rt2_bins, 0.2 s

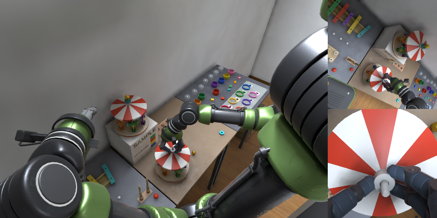R 456 28 153, -2 -5 -100, -58 -81 5, 12, tips 0 -15 144, 12 14 146, -12 14 146. L 437 368 562, 52 -27 -81, 44 -73 52, 126, tips 0 75 145, 12 -74 147, -12 -74 147. Base. Camera 123 457 934, 48 -53 -70, -75 -67 0

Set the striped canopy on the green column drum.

0 128 128 128 128 128 128 229 128 113 134 128 142 134 128 143 134 128 128 128 128 128 128 0 128 128 128 128 128 128 128 128 128 128 128 128
